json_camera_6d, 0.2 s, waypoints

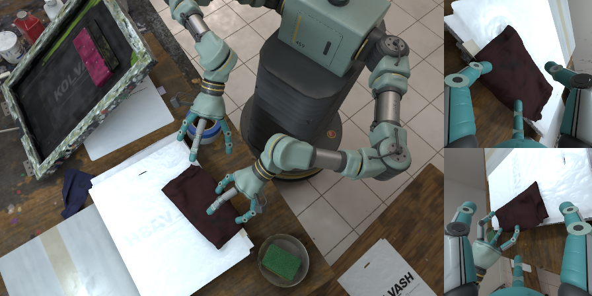R -56 -2 927, -20 93 32, 18 -28 94, 142, tips 0 -82 147, 71 41 147, -71 41 147. L 5 161 951, -62 64 45, -56 4 -83, 99, tips 0 58 146, 50 -29 147, -50 -29 147. Camera 1029, 0 -40 -91
{"right": {"position": [-0.056, -0.002, 0.927], "rotation": [-0.962, -0.250, 0.113, 0.185, -0.284, 0.941], "gripper": 0.142, "thumb": [0.000, -0.082, 0.147], "index": [0.071, 0.041, 0.147], "middle": [-0.071, 0.041, 0.147]}, "left": {"position": [0.005, 0.161, 0.951], "rotation": [0.549, 0.767, -0.333, -0.559, 0.040, -0.828], "gripper": 0.099, "thumb": [0.000, 0.058, 0.146], "index": [0.050, -0.029, 0.147], "middle": [-0.050, -0.029, 0.147]}}

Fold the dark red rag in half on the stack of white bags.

{"right": {"position": [-0.056, -0.002, 0.927], "rotation": [-0.962, -0.250, 0.114, 0.185, -0.284, 0.941], "gripper": 0.142, "thumb": [0.000, -0.083, 0.147], "index": [0.071, 0.041, 0.146], "middle": [-0.071, 0.041, 0.146]}, "left": {"position": [0.005, 0.163, 0.955], "rotation": [0.549, 0.767, -0.333, -0.558, 0.040, -0.829], "gripper": 0.100, "thumb": [0.000, 0.058, 0.146], "index": [0.050, -0.029, 0.147], "middle": [-0.050, -0.029, 0.147]}}
